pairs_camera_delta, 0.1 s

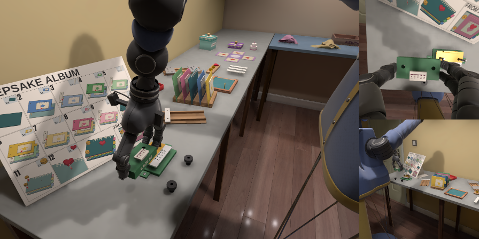R -104 91 576, -17 79 59, 41 -49 77, 99, tips 0 -63 177, 15 58 178, -15 58 178. Base. Camera 509, 1 -84 -54

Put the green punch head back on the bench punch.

position x=+23 y=-27 z=+42 rotation rx=+0.1 ry=+0.2 rz=-0.3 grip=-15 thumb thumb_x=+0 thumb_y=+10 thumb_z=+0 index index_x=+0 index_y=-7 index_z=+0 middle middle_x=+0 middle_y=-8 middle_z=+0 | base forward=+0 left=+0 turn_left=+0.0
